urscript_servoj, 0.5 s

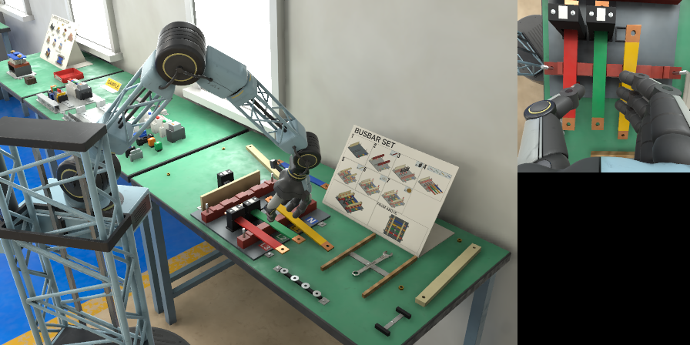R joints 98 38 30 110 0 50 -36, 281 -519 107, 23 30 -92, 81 -59 0, 55, tips 0 -46 176, 30 34 179, 0 33 178, -30 34 178. Torso joints 481. Base. Camera -1123 -823 1066, 84 23 -49, 24 -97 -4
servoj([1.7187, 0.6606, 0.5225, 1.9137, 0.0072, 0.8671, -0.6276])
rq_move(162)
set_thumb([0.000, -0.046, 0.176])
set_index([0.030, 0.034, 0.179])
set_middle([0.000, 0.033, 0.178])
set_ring([-0.030, 0.034, 0.178])
set_torso([0.481])
set_base([0.000, 0.000, 0.0000])

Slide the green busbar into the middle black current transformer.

servoj([1.6998, 0.7230, 0.3858, 1.7887, 0.0174, 0.9168, -0.7605])
rq_move(180)
set_thumb([0.000, -0.035, 0.176])
set_index([0.030, 0.031, 0.179])
set_middle([0.000, 0.032, 0.177])
set_ring([-0.030, 0.031, 0.178])
